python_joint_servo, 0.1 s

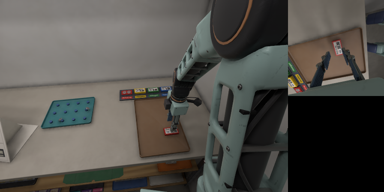R joints -20 16 -15 127 8 36 77, 398 48 71, 1 1 -100, -97 -23 -1, 47. Torso joints 349. Base. Camera 0 143 639, 71 7 -70, 10 -99 0
arm.servo_j([-0.354, 0.287, -0.254, 2.225, 0.134, 0.630, 1.339])
arm.gripper.move(0.047)
torso.move(0.349)
base.move(0.000, 0.000, 0.000)

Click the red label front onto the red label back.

arm.servo_j([-0.338, 0.309, -0.252, 2.261, 0.145, 0.581, 1.316])
